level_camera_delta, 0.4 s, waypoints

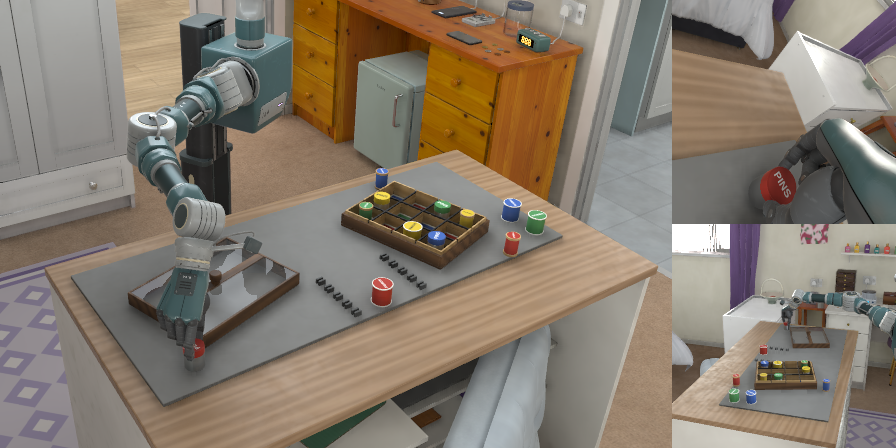R -211 912 1073, -1 100 -1, -15 -1 -99, 19, tips 15 23 124, 15 70 125, 6 43 67, -10 40 59, -21 39 54. Base. Camera 1913, 2 52 85, 100 -4 0

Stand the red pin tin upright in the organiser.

R502452503500500500486t501517496i502484496m500501496r499502497l500501498 B500500500
